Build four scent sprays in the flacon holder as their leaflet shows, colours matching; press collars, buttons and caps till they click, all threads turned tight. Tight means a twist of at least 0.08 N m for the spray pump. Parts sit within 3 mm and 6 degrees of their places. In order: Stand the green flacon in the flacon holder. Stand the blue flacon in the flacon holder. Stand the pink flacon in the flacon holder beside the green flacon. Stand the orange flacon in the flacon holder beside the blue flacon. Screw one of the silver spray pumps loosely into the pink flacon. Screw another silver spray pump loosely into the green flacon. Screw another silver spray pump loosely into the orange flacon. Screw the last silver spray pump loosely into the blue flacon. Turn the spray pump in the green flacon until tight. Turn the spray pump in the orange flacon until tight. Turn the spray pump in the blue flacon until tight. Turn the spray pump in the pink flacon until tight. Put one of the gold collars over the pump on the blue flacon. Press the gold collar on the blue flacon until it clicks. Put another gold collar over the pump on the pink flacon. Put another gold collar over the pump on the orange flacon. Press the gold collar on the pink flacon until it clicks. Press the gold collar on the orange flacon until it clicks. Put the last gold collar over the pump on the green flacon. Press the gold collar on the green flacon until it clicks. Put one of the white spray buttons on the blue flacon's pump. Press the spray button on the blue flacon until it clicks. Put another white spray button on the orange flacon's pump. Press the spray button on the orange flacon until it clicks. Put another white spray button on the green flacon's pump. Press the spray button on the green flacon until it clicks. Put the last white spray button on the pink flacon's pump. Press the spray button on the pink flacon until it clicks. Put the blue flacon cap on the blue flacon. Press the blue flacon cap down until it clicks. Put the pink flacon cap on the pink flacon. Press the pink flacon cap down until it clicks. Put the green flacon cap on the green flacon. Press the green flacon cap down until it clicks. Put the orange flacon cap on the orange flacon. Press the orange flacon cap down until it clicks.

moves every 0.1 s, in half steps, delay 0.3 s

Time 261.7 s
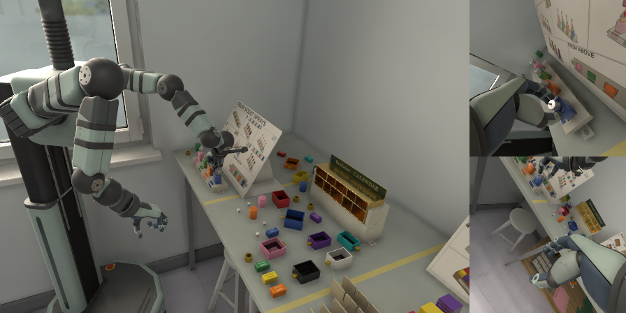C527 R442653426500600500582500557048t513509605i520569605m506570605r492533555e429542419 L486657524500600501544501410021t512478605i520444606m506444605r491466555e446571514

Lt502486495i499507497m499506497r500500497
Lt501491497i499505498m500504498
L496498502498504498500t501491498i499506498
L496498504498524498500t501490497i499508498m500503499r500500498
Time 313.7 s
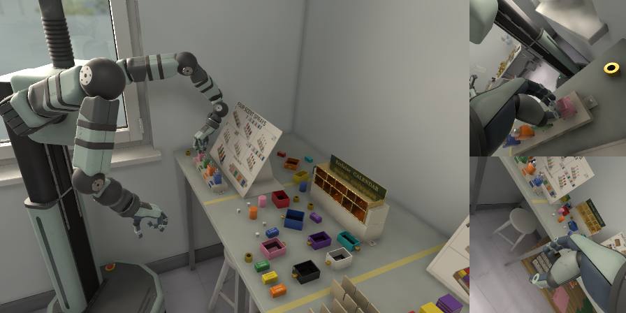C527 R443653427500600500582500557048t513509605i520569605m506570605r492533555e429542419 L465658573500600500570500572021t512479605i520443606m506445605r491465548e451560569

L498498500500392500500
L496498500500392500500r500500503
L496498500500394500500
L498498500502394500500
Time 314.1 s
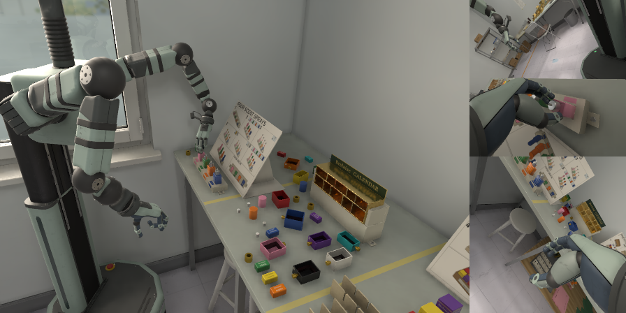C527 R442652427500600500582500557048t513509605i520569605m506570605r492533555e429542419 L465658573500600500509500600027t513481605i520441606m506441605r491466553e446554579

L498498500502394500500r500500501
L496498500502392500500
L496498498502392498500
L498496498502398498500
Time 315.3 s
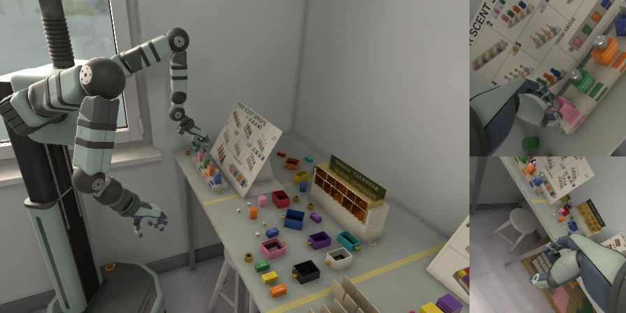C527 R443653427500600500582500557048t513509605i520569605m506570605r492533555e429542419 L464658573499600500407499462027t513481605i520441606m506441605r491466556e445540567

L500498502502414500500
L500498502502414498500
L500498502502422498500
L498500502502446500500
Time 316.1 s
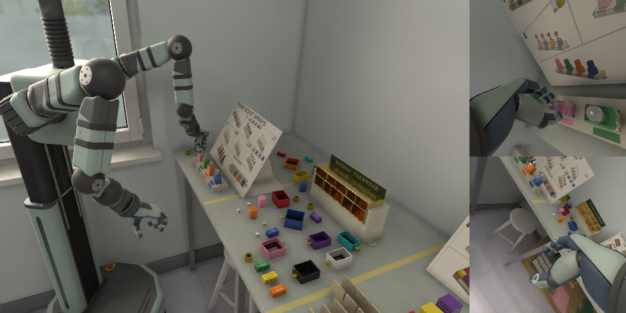C527 R443653427500600500582500557048t513509605i520569605m506570605r492533555e429542419 L464658573500600500472500404027t513481605i520441606m506441605r491466556e449544548

L500498502500502500500t500498500i500503500m500502500
L500498502500504500500t500495500i500506500m500505500
Lt500495500i500506500
Lt500495500i500505500m500505500
Lt500496500m500504500
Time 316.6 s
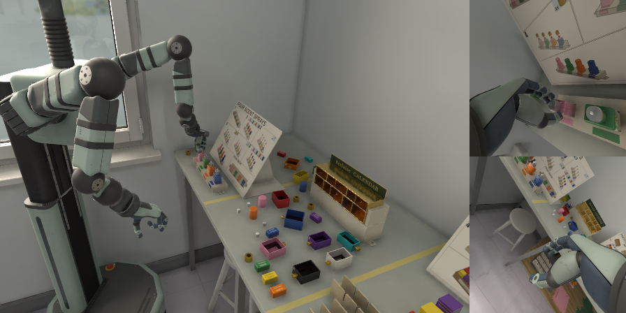C527 R442653427500600500582500557048t513509605i520569605m506570605r492533555e429542419 L465658573500600500471500404025t513480605i520442606m506442605r491466556e449544548

Lt500495499i499505499m500503500r500500499
Lt501487495i498508497m499505497r500500498
L498500500500504500500t502479492i498511496m499509496
L498500500500524500500t502480492i498511496m499509496r500500498
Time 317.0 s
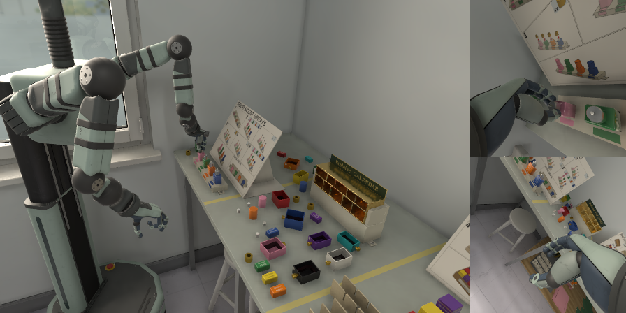C527 R442653427500600500582500557048t513509605i520569605m506570605r492533555e429542419 L464658573500600500470500404014t513475605i520448606m506447605r491466555e449544548

L496498500500548500500t501487496i499508498m500505498r500500498
L496498500500572500500t501488496i499508497r500500498
L496498502500586500500r500500498
L496498502500580498500r500500498e491486561
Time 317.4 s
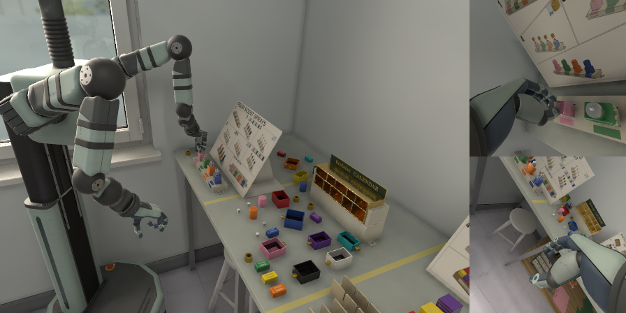C527 R443653427500600500582500557048t513509605i520569605m506570605r492533555e429542419 L465658573500600500454500411011t513473604i520449606m505448604r491466553e449544549

L498498502498568498500t501486495m500506497r500500498
L498500502498560500500t501487496m500505498r500499498
L498498502500558500500t501486495r500499498
L498498500500558500500t501484494i498509497m500507497r500499498
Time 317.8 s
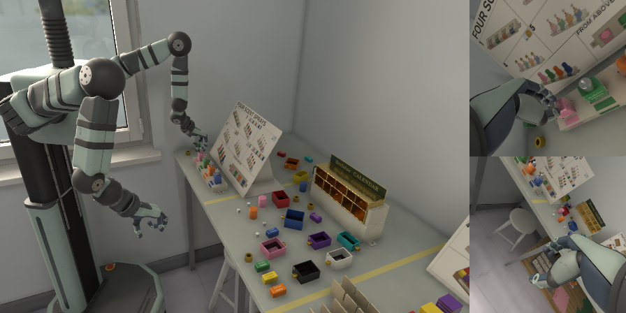C527 R442653427500600500582500557048t513509605i520569605m506570605r492533555e429542419 L464658573500600500414500448011t513473604i520449605m505448604r491466550e447541560

L500498500500558500500t501482493i498510496r500499498
L500498500500564500500t501481492i498511496m500508496
L500498500500576500500t501481493
L500498498498590498500
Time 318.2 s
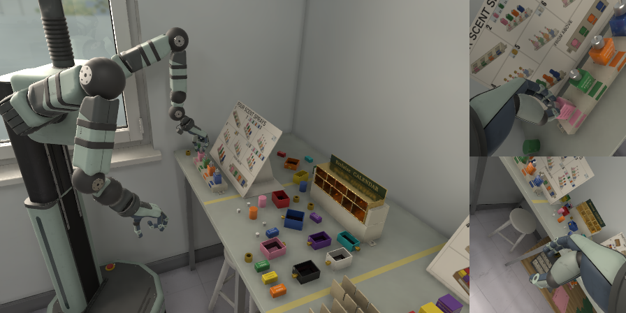C527 R442653427500600500582500557048t513509605i520569605m506570605r492533555e429542419 L464658573500600500401500487011t513472604i520449605m505448604r491464548e441540578

L500498498498598498500
L500498500500600498500
L502498498500598500500
L500498498500598500500
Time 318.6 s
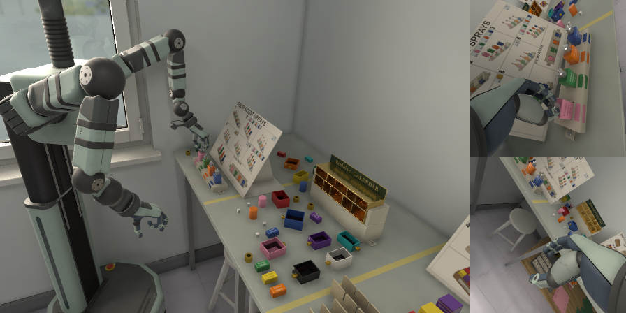C527 R442652427500600500582500557048t513509605i520569605m506570605r492533555e429542419 L465658573500600500412500547011t513472604i521449605m505448604r491464547e438544587

L498498498500598500500
L498498496500598500500t496484494i498511496m500506498
L498498496500598500500t494482493i497512496m500506498
L498498496500598500500m500504498
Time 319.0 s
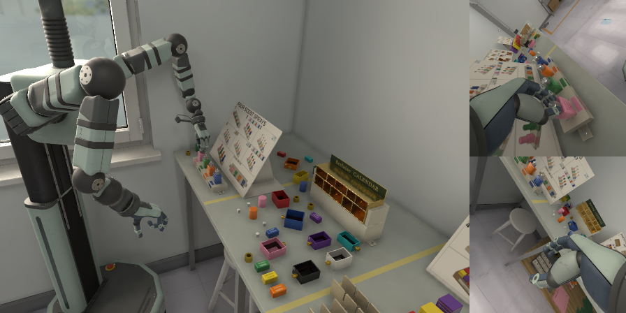C527 R443653427500600500582500557048t513509605i520569605m506570605r492533555e429542419 L465658574500600500463500593010t518472604i521449605m505450604r491464547e441548585

L496498496500598500500t494483493m500502499
L494498497500598500500t496488495i499511496m500502499
L494500499500598502500t504494499i499509498m500500501r500499499
L494500503502594502500t505504503i500505499m500498502
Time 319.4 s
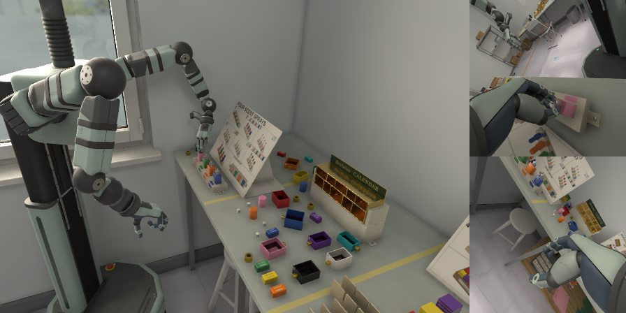C527 R443653427500600500582500557048t513509605i520569605m506570605r492533555e429542419 L465658573501600500533500594004t510468602i519448606m505454602r491464547e447555577

L494500505502580500500t504504502
L495502507502560500500t502504501m500498501r500501501
L495502508502534500500t502503501i500505499r500502503
Lt502503501m500498501r500502504
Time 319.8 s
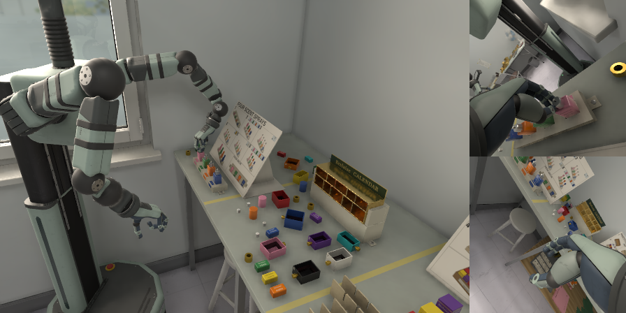C527 R442653426500600500582500557048t513509605i520569605m506570605r492533555e429542419 L465657572500600499585500553003t511466603i520448606m505452604r491463546e452561563

hold
Lt502502501i500503499r500500503
Lt501501500i500502499r500500501
Lt500499500i500501500r500500499
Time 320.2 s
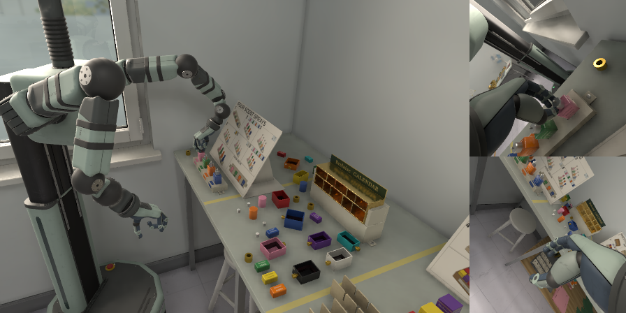C527 R442653426500600500582500557048t513509605i520569605m506570605r492533555e429542419 L465658572500600499592500539008t511470604i520449606m505450605r491465550e453562559

L499498506i499500500
Lt501499500
L496498504500492500500t501500500i500500499m500499500
L496500504500472500500t501501500m500498500
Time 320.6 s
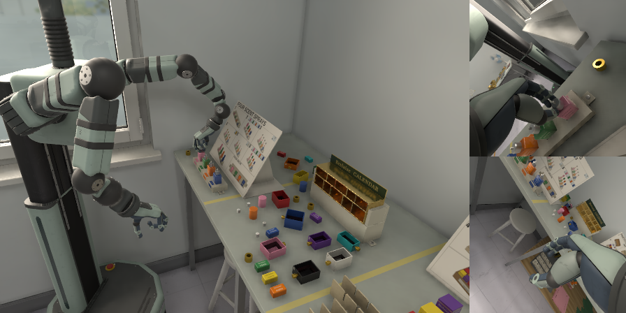C527 R442653427500600500582500557048t513509605i520569605m506570605r492533555e429542419 L465658572500600500592500539010t510471604i520447607m505450605r491465550e453562559

L496502504500450500500t501504500i500497500m500496500
L497502506500428500500t503509500i500492500m500493500r500500502
L497500506500412500500t503510500i500492499m500493500r500501504
L497500506500404500500t502506500i500496499r500501504
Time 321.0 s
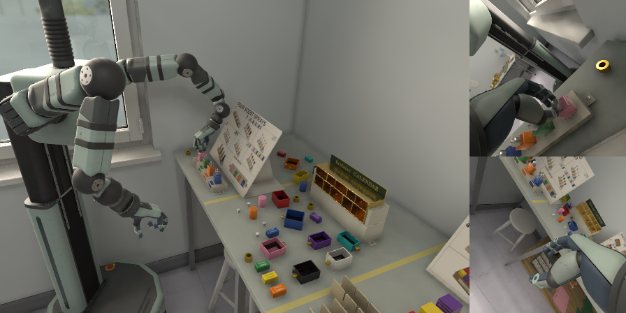C527 R443653427500600500582500557048t513509605i520569605m506570605r492533555e429542419 L465658573500600500583500556014t510473604i520446606m505448605r491465550e452561565

L496500502500410500500t501501500i500500499r500500503
L496500500500422500500r500500502
L498498498500442500500i500501500
L498498500500468500500
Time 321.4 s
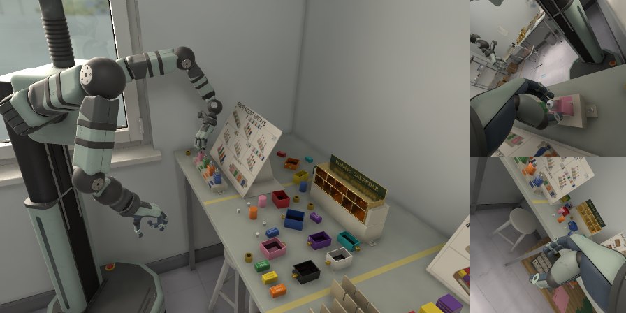C527 R442652427500600500582500557048t513509605i520569605m506570605r492533555e429542419 L465659574499600500532500595028t513481604i520440605m505441605r491466554e447556578

hold
hold
hold
hold
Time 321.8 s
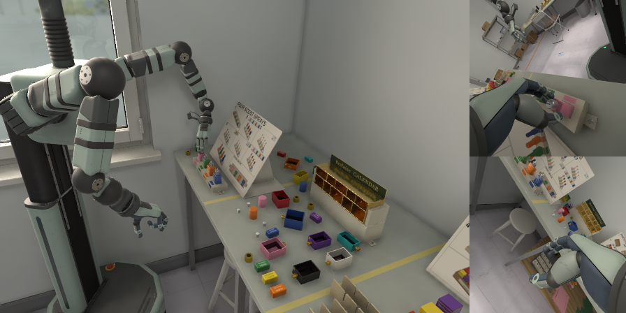C527 R442653427500600500582500557048t513509605i520569605m506570605r492533555e429542419 L465659575499600499505501600027t513480604i520440605m505441605r491466555e445554582

hold
hold
L498498498
L498498496
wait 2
Lt500501500
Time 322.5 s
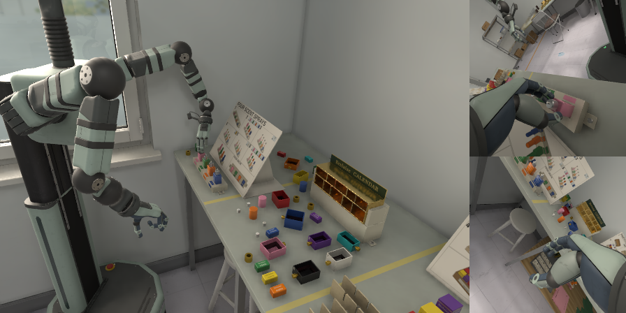C527 R442653427500600500582500557048t513509605i520569605m506570605r492533555e429542419 L465659574499600499506501600027t513480604i520441605m505441605r491466555e445554581

L497498494500502500500t500498500i500503500m500504500
L497498490500504500500t500494500i500506500m500507500
Lt500490500i500509500m500505500
Lt500496500i500504500m500505500
Lt500502500i500505500m500505500
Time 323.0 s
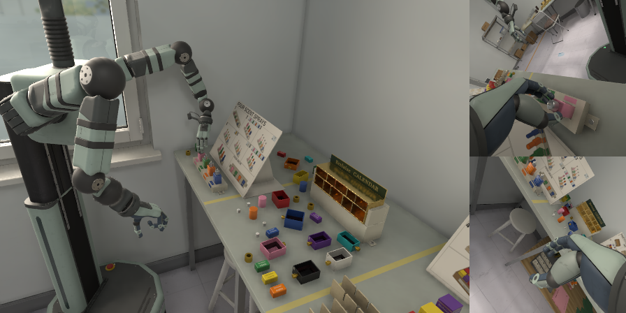C527 R442652427500600500582500557048t513509605i520569605m506570605r492533555e429542419 L465658573499600499507501600022t513478604i520443605m505444605r491466555e445553581

L498498500t501487496i499506498m500507497r500500499
Lt504470486i497514494m500512493r500500498
L498498498500502498500t505465482i497515493m499514492
L498498498500518498500i497516493r500500498
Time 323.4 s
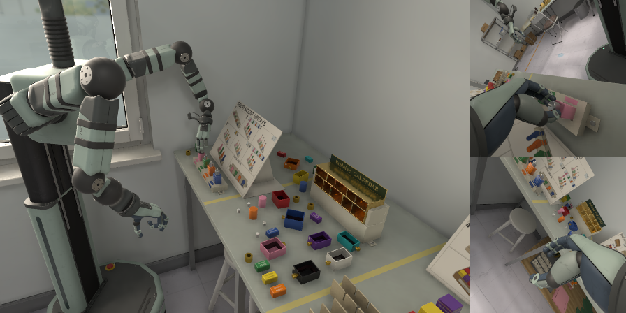C527 R442653427500600500582500557048t513509605i520569605m506570605r492533555e429542419 L465658573499600499508501600013t513475604i520450605m505450605r491466555e445553580

L498498498502536500500t505467482i497518492m500517491r500500498
L500498498502552500500i497520491r500500498
L500498498500564500500i498522490r500500498
L498498498500572500500t504468481r500500498
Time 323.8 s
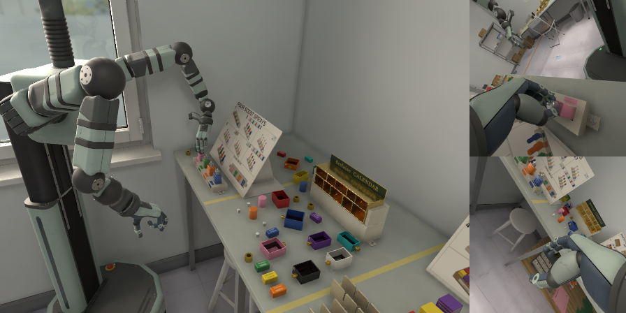C527 R442652427500600500582500557048t513509605i520569605m506570605r492533555e429542419 L465659573500600500520500598008t513470603i518448605m501451604r491466552e446555579

L498498498500572500500t502467481i497523489m504512493r500499498
L496498498500572500500t499469481i496525488r500499498
L496498498500570498500t497471482m504513492r500499498
L496498498500560498500t495473484i494526487r500499498
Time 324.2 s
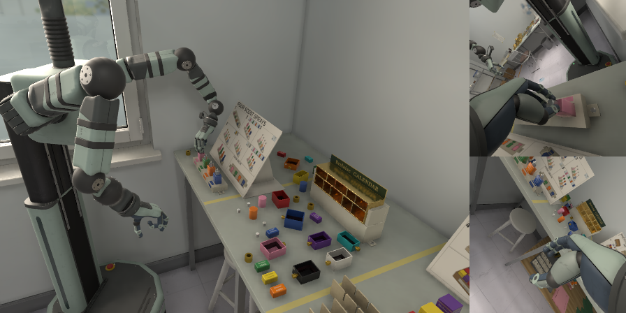C527 R443653427500600500582500557048t513509605i520569605m506570605r492533555e429542419 L465658573499600500564501577004t518467602i520447606m501454603r491466550e450559571

L494498499500546500500t493478487i494521490m503511493
L494496499502526500500t490481490i494519492m503508495r500499499
L494496501502510500500t486484492i492517493m502505497
Lt491486494i492514496m500503498
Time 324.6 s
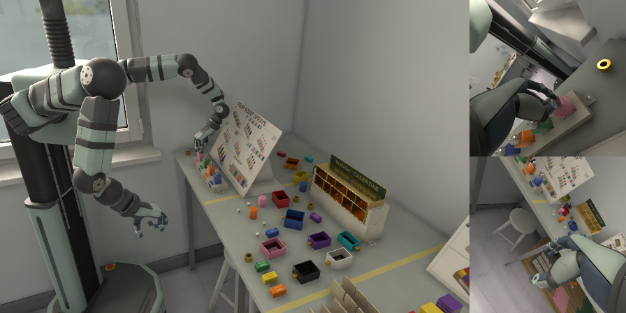C527 R443653427500600500582500557048t513509605i520569605m506570605r492533555e429542419 L465659572500600499591501542000t523463601i525447605m503457602r491464547e453563560

Lt491488495i497515495m501499500
Lt490488495i499517495
Lt490490496i498516495m501497501
Lt495495498i499508498m500499500
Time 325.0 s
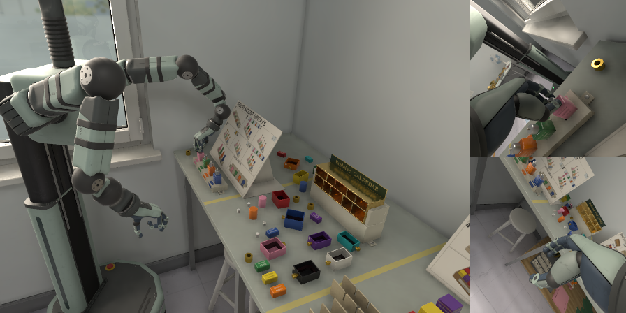C527 R442652427500600500582500557048t513509605i520569605m506570605r492533555e429542419 L465658572500600500592500538001t525465601i520444606m504458601r491464547e453563558

L496496500t500499500i498500500m500501500
Lt500501500i498499500m500499500
hold
L498498500500488500500t499501500i499499500
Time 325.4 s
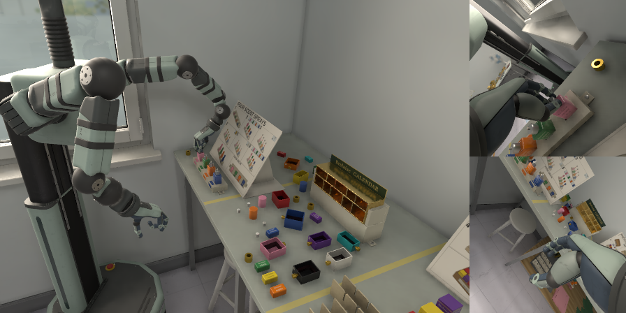C527 R443653427500600500582500557048t513509605i520569605m506570605r492533555e429542419 L465658573500600500592500539002t526465602i522443607m504458601r491464547e453563558

L498500500500466500500m500497501
L498500502500442500500t498505500i500495499m500493501
L496500502500420500500t492512502i500495499m500484503r500501504
L496498502500410500500t489515502i500498499m501482503r500502505
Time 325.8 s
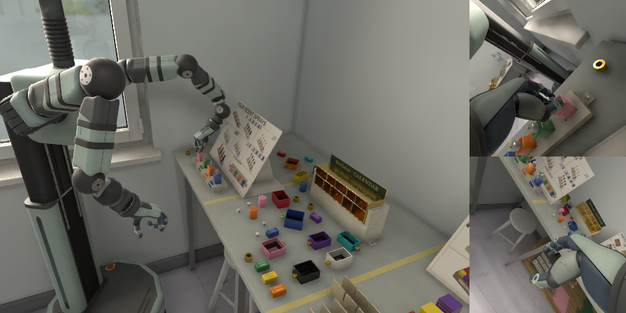C527 R443653427500600500582500557048t513509605i520569605m506570605r492533555e429542419 L465658573499600500588500548005t527467602i520441607m504457601r491464547e453562562

L498498502500406500500t490509502i500501500m501488503r500502506
L498498500500414500500t493503501i500503500m501497501r500501504
L498498498500430500500r500500503
L498498498500452500500m500502500
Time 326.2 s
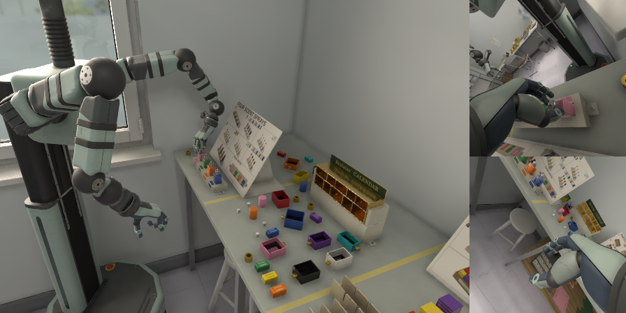C527 R442652427500600500582500557048t513509605i520569605m506570605r492533555e429542419 L465658573499600500543500590029t517481604i520438606m505439605r491466552e448557575

L498498500500478498500m500501500
Lr500500501
hold
hold
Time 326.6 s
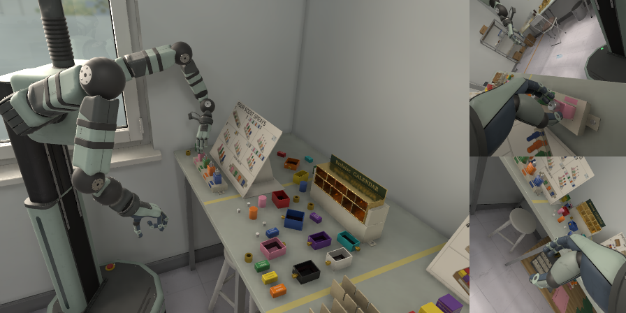C527 R442653427500600500582500557048t513509605i520569605m506570605r492533555e429542419 L465658573500600499507501600027t513480604i520440606m505441605r491466555e445553580

hold
L498500498500502500500t499497500i500505500m500503500
L498500498500504500500t499493500i500506500m500507500
Lt500495500i500507500m500505500
L498498498t500496500i500507500m500505500
Lt500496500m500505500
